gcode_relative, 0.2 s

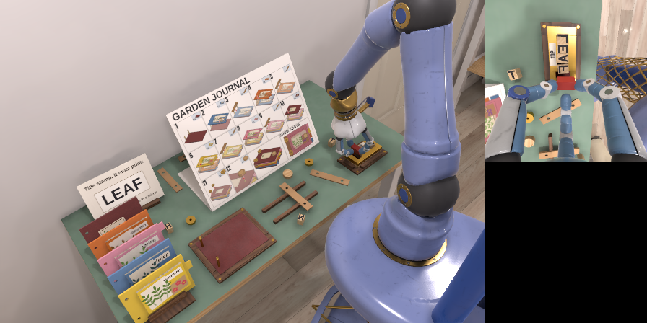R 286 -229 73, -18 -19 -97, -66 75 -3, 21, tips 0 -23 146, 20 11 147, -9 5 142. Base. Camera 44 602 908, 43 -55 -72, -83 -55 -8

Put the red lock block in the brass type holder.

G91 G1 X0.0 Y0.0 Z0.0 A0.0 B0.0 C0.0 S5.8
